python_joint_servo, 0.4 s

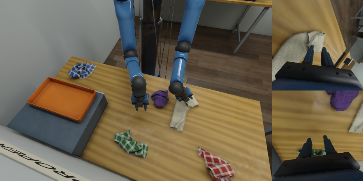R joints -1 16 98 2 -106 15, 553 -203 128, 14 3 -99, 24 97 6, 40. L joints -26 22 70 -33 -109 23, 511 133 68, -4 59 -80, -5 80 59, 28. Torso joints 728. Base. Camera 900 -262 885, -54 5 -84, 16 99 -4
right.servo_j([-0.013, 0.283, 1.706, 0.030, -1.849, 0.266])
right.gripper.move(0.040)
left.servo_j([-0.453, 0.387, 1.229, -0.576, -1.910, 0.406])
left.gripper.move(0.028)
torso.move(0.728)
base.move(0.000, 0.000, 0.000)

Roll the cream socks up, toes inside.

left.servo_j([-0.332, 0.303, 1.467, -0.384, -1.910, 0.294])
left.gripper.move(0.034)
